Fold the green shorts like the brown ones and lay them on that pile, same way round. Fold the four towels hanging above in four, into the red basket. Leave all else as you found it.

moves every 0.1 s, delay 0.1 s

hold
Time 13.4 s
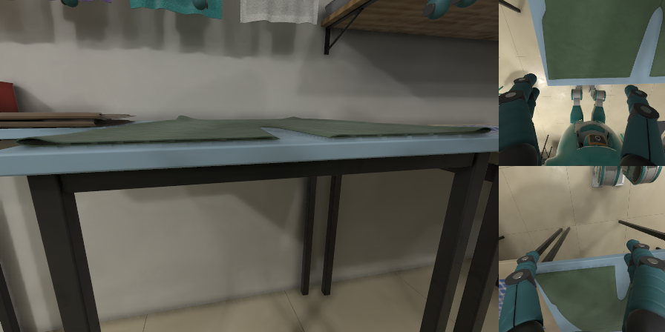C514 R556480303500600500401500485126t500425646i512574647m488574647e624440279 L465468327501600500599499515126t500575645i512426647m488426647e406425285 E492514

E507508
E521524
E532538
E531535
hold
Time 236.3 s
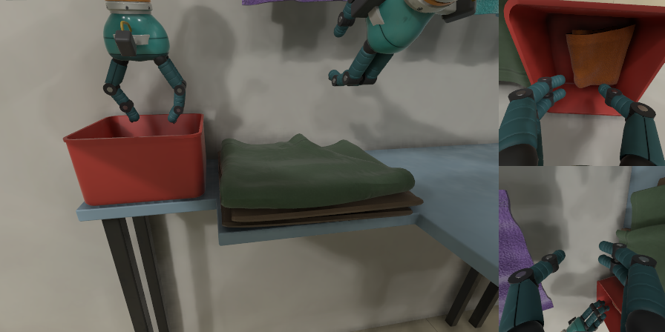C523 R533496349485534593506594467050t500466645i512533646m488533647e616489286 L455515352496598521401500483050t500534645i512467647m488467647e411477285 E492523

L500479492502500500500e493488499
L500482493
L500486494501501500500
L500492496
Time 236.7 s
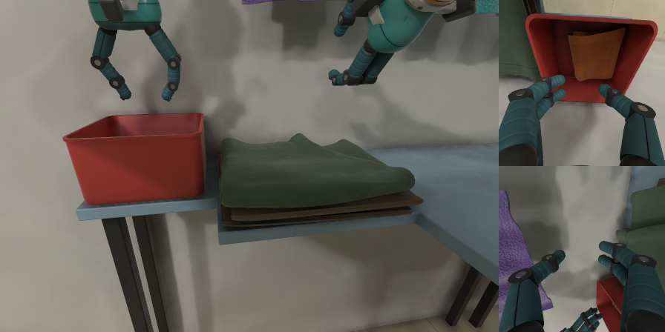C523 R533495349485534593506594467050t500466645i512533646m488533647e616489286 L455506349496597524401500484050t500534645i512467647m488467647e408472285 E492523

L500498499500500500500
hold
hold
L501499499501502502500
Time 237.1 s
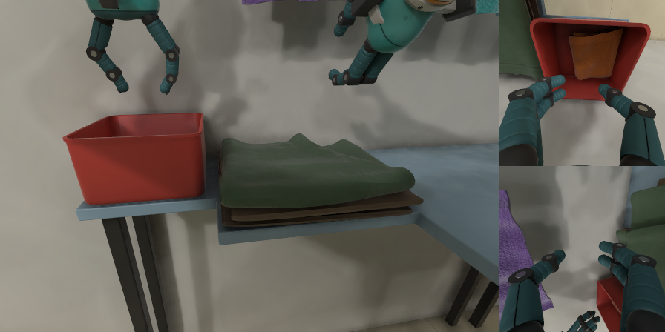C523 R533495349485534593506594467050t500466645i512533646m488533647e616489286 L455505349496597524401500484050t500534645i512467647m488467647e408472284 E492523

L501499498502504504500
L501498498503505506500
L500498497503506506500
L501498497503507506500
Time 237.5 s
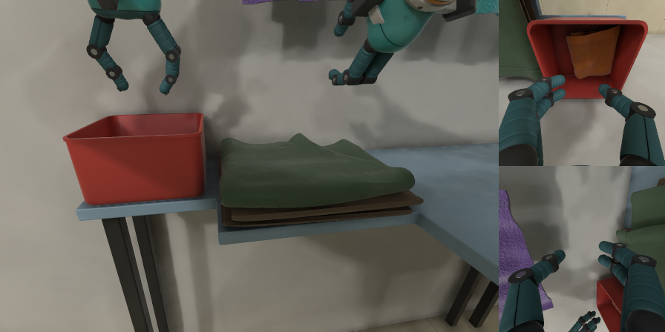C523 R533495349485534593506594467050t500466645i512533646m488533647e616489286 L455505348492596527401495489050t500534645i512467647m488467647e408472285 E492523

L501498497504507507500
L501498497504508508500
L501498497504508508500
L501498496504509508500
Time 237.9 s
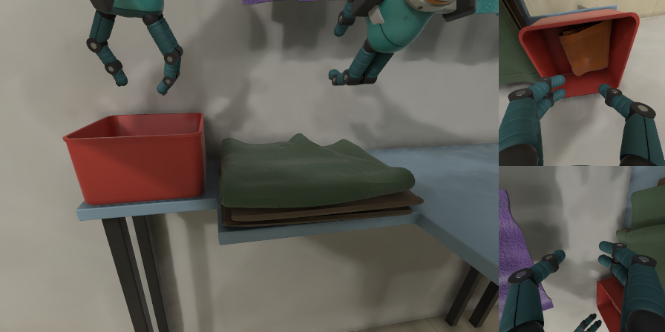C523 R533495349485534593506594467050t500466645i512533646m488533647e616489286 L455504347484593534401483501050t500534645i512467647m488467647e408470284 E492523

L501498496505509509500
L501497496505510510500
L501497496505510510500
L501497496505510510500
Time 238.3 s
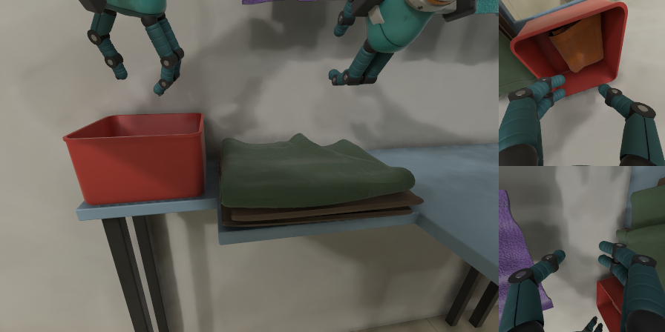C523 R533495349485534593506594467050t500466645i512533646m488533647e616489286 L456503345478588541405471511050t500534645i512467647m488467647e407469284 E492523

L501498496505510510500
L501497496505511510500
L501497495506511511500
L500497495506511511500
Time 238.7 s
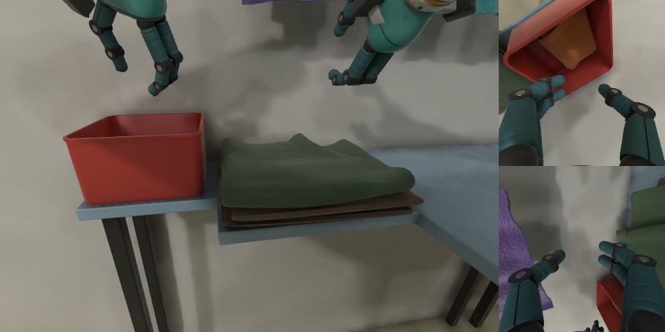C523 R533495349485534593506594467050t500466645i512533646m488533647e616489286 L456501344472581552414456523050t500534645i512467647m488467647e406467284 E492523

L500498495506511511500
L501498496506511511500
L501497496506511511500
L500497495505511511500
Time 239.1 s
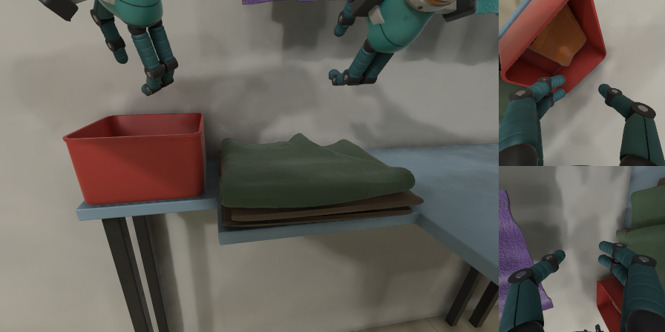C523 R533495349485534593506594467050t500466645i512533646m488533647e616489286 L456500342469571563427439532050t500534645i512467647m488467647e404465283 E492523

L500497495505511511500
L500498496506511511500
L500498496506510510500
L501497496505510510500
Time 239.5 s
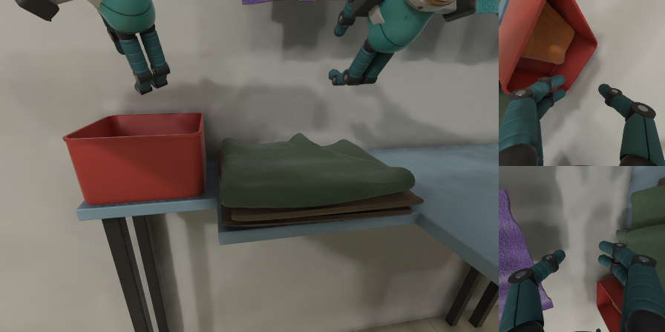C523 R533495349485534593506594467050t500466645i512533646m488533647e616489286 L456499340470559575447424538050t500534645i512467647m488467647e401463281 E492523

L501497496505510510500
L500498496505510510500
L499498496505509509500
L500498496504509509500
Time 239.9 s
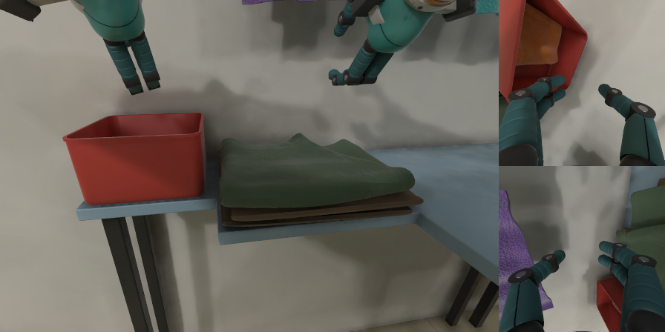C523 R533495349485534593506594467050t500466645i512533646m488533647e616489286 L456497339473549583465415539050t500534645i512467647m488467647e399462279 E492523

L500498497504508508500
L500498497504508508500
L500499497504507507500
L500499497504507507500
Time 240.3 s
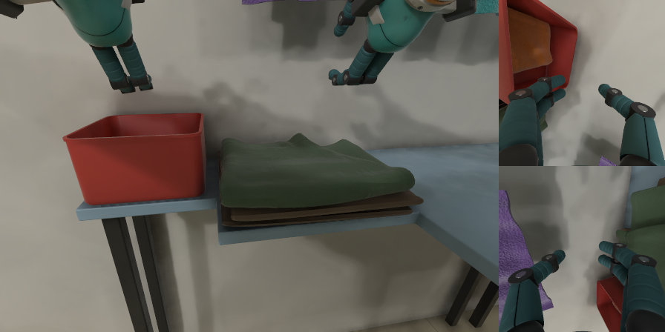C523 R533495349485534593506594467050t500466645i512533646m488533647e616489286 L456496337478541589481409537050t500534645i512467647m488467647e396460277 E492523

L500499497503506506500
L500498498503506506500
L500498499502505505500
L500499499
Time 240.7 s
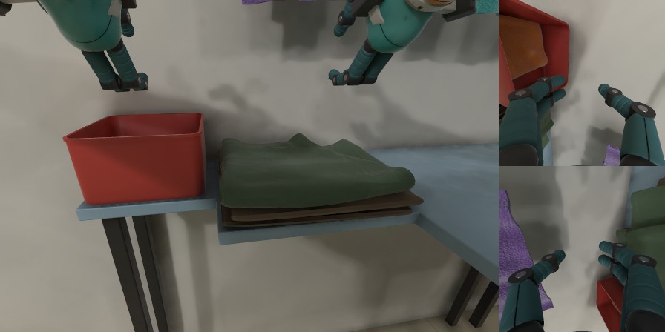C523 R533495349485534593506594467050t500466645i512533646m488533647e616489286 L457496336483536592491407535050t500534645i512467647m488467647e395460276 E492523

L500500499
hold
L500500500501500500500
hold
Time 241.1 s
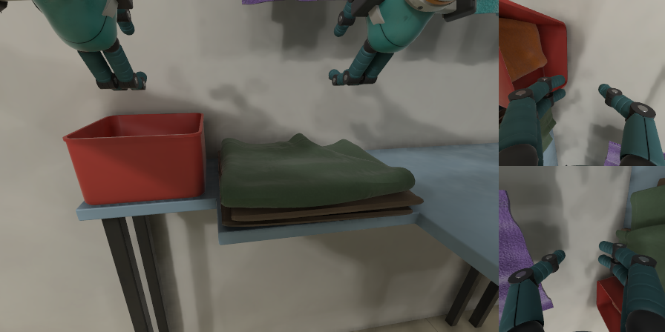C523 R533495349485534593506594467050t500466645i512533646m488533647e616489286 L457495336484535592494406534050t500534645i512467647m488467647e394459276 E492523

hold
hold
B498497500
B494492500
